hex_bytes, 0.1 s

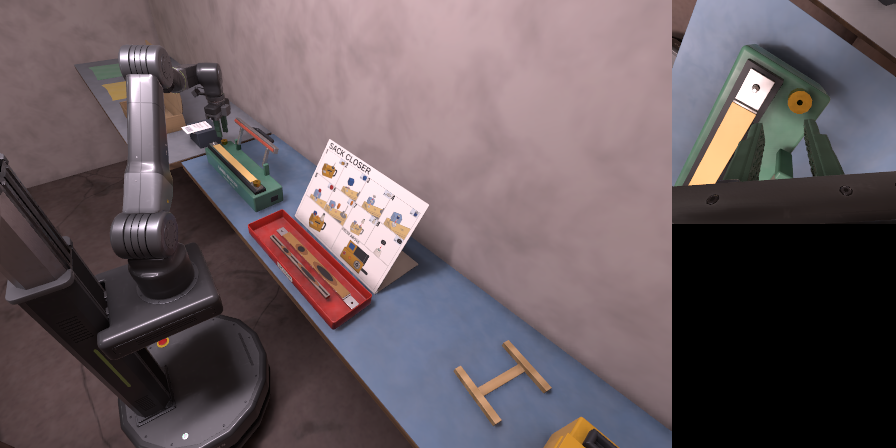R -437 645 1237, 0 100 -1, 25 1 97, 36. Base. Camera 787, 3 68 74, 100 -4 0

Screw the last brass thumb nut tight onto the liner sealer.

81F8558067F07EB704AD2800800800
